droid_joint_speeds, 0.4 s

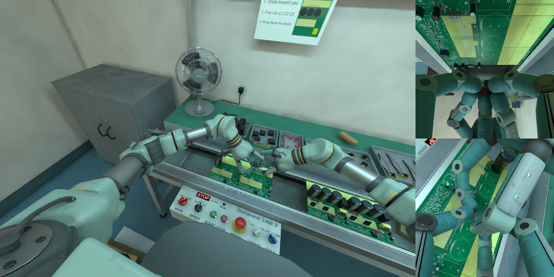R joints 69 28 -82 74 -79 61 -171, 571 22 149, -1 75 -66, 100 2 1, 11, tips 0 -25 147, 7 4 147, -6 4 146. L joints 61 24 -66 79 -112 78 51, 560 28 136, 1 -66 -75, 87 38 -33, 11, tips 0 14 132, 11 -6 132, -12 -6 132. Torso joints 366. Base. Head 22 42. Camera 105 74 680, 68 26 -68, 38 -93 3

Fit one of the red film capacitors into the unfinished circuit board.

[0.00, 0.00, 0.00, 0.00, 0.00, 0.00, 0.00, 1.00, 0.000, 0.005, -0.002, -0.008, -0.005, -0.005, 0.007, -0.005, -0.006, 0.00, 0.00, 0.00, 0.00, 0.00, 0.00, 0.00, 0.91, 0.000, 0.010, 0.003, 0.012, -0.004, 0.005, -0.011, -0.007, 0.001, 0.000, 0.000, 0.000, 0.000, 0.00, 0.00]
